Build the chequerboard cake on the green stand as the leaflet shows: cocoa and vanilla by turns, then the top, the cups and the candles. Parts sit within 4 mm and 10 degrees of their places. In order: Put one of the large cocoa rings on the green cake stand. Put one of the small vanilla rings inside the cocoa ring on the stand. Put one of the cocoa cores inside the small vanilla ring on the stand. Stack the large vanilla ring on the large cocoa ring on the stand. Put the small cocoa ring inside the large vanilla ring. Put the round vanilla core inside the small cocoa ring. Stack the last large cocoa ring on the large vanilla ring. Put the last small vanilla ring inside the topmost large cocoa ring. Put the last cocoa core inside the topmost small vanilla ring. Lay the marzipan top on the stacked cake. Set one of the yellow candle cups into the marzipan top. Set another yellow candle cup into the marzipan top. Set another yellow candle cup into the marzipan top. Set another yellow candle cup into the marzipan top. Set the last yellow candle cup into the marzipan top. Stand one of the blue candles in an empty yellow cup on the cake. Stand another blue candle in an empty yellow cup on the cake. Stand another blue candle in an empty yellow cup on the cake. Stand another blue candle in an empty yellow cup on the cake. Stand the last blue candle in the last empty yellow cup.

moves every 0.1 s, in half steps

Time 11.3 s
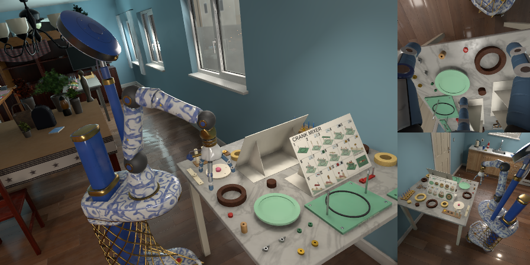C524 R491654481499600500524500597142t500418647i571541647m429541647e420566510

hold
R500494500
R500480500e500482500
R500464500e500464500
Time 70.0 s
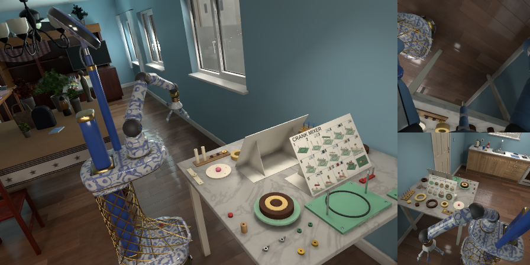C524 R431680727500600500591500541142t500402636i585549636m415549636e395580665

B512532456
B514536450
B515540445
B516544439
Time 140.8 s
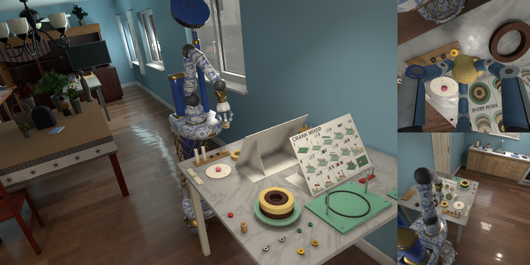C524 R512666641501600500589499455040t500473646i524515646m474514646e472552690

R392490468500506502500
R390496474498506502500i492494497m510495496
R391500478498508504500
R389506484500508504500
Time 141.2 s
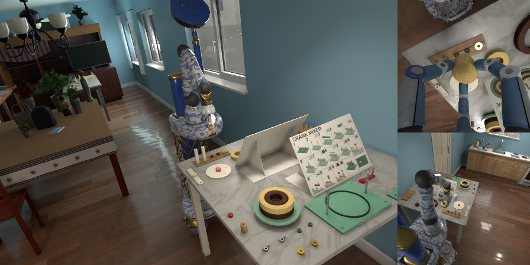C524 R489665634501600500587499450040t500473646i524514646m475514646e464551693

R387510490500506502500
R388512496498506502500
R388516502498506504500
R388520504500506504500
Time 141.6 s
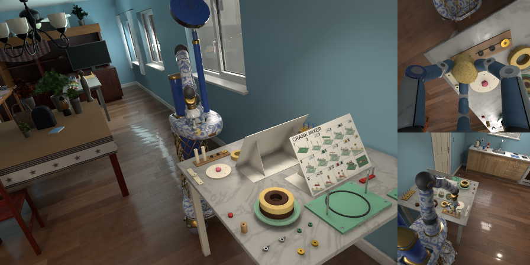C524 R465667633501600500584499446040t500473646i524514646m475514646e460551695

R388522508500506504500
R390524512500508504500
R391526516500508504500
R391528514500506502500e523510435
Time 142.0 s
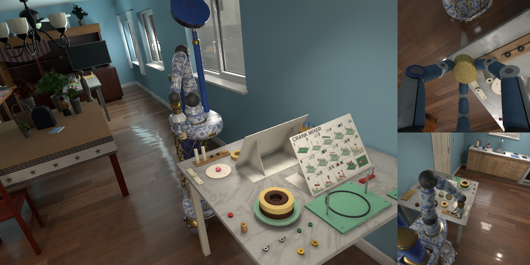C524 R442673636501600500581499442040t500473646i524514646m475514646e462552688

R389528514500506502500e520516419
R391526514500506504500e504520416
R397526516500506504500
R413522515500504504500
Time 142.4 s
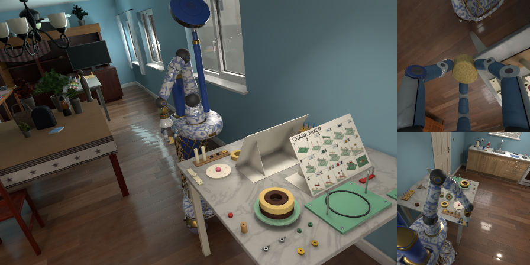C524 R419678638502600500579499438040t500473646i524514646m475514646e463556671

R436516509500504504500
R460510506
hold
R496500500
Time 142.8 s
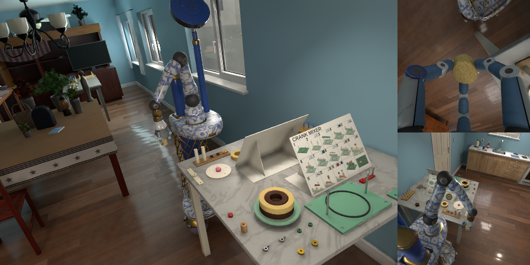C524 R410681640500600500577500437040t500473646i524514646m475514646e459559665

Rm509493497
hold
hold
B499498503
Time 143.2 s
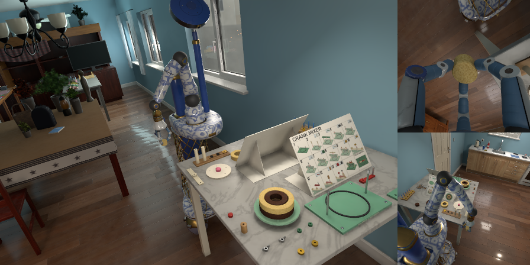C524 R410681640500600500577500437040t500473646i524514646m475514646e459559665

B498494507
B498491510
B497489514
B496486518
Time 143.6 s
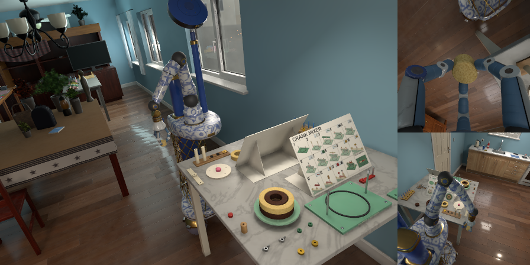C524 R409681638500600500579500439040t500473646i524514646m474514646e457559665

B495483521
B495480524
B494477527
B493474531
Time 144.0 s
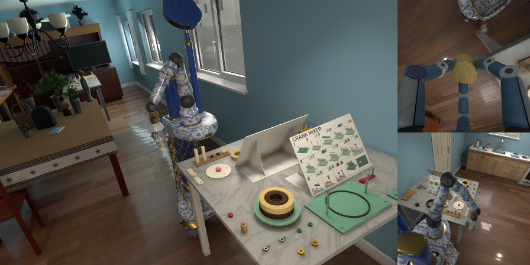C524 R406681633500600500583500445040t500473646i524514646m474514646e452559663

R498500500 B493472534
B493470537
B492467540
R500500500 B491464543
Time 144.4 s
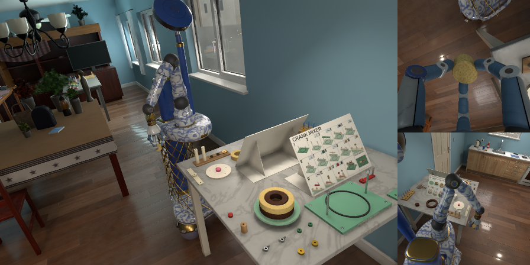C524 R402681624500600500589500455040t500473646i524514646m474514646e444559659

B490463544
B490461547
B490460549
B490457552
